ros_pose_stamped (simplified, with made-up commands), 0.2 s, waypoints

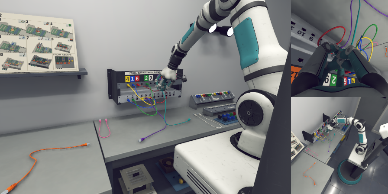R 664 -38 1092, 33 20 -92, 10 96 24, 9, tips 0 -2 138, -14 5 115, 6 14 140, -8 20 142, 21 7 90. Base. Camera -144 447 1308, 87 -40 -27, -41 -91 2
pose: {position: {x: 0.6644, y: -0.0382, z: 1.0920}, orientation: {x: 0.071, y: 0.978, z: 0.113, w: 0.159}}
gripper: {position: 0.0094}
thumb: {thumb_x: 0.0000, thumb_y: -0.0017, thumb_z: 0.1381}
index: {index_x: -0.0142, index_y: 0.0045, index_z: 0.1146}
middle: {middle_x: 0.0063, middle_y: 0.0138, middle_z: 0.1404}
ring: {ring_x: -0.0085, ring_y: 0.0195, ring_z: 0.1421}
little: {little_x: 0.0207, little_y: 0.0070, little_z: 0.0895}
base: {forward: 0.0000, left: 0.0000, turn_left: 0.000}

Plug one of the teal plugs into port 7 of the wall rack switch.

pose: {position: {x: 0.6735, y: -0.0361, z: 1.0772}, orientation: {x: 0.083, y: 0.972, z: 0.140, w: 0.171}}
gripper: {position: 0.0000}
thumb: {thumb_x: 0.0000, thumb_y: 0.0160, thumb_z: 0.1211}
index: {index_x: -0.0187, index_y: 0.0057, index_z: 0.1078}
middle: {middle_x: 0.0031, middle_y: -0.0007, middle_z: 0.1319}
ring: {ring_x: -0.0075, ring_y: 0.0064, ring_z: 0.1363}
little: {little_x: 0.0199, little_y: 0.0069, little_z: 0.0934}
